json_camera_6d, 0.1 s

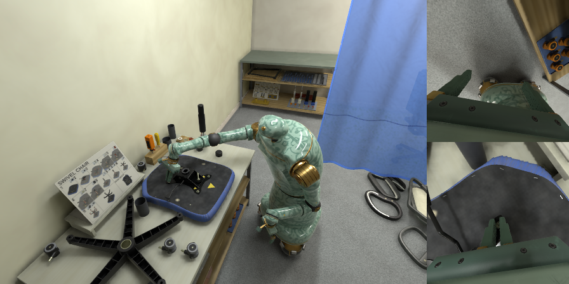R -285 235 1467, -27 92 30, -72 -40 57, 10. L 334 572 1463, 0 73 68, -29 -65 70, 110. Base. Camera 1745, -5 -82 -57
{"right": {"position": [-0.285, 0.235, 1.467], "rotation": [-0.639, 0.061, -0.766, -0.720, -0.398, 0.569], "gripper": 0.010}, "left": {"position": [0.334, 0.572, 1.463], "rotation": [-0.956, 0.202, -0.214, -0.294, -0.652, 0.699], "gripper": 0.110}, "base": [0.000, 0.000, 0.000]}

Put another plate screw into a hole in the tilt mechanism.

{"right": {"position": [-0.284, 0.237, 1.466], "rotation": [-0.639, 0.061, -0.767, -0.720, -0.398, 0.569], "gripper": 0.007}, "left": {"position": [0.334, 0.572, 1.463], "rotation": [-0.956, 0.202, -0.214, -0.294, -0.652, 0.699], "gripper": 0.110}, "base": [0.000, 0.000, 0.000]}
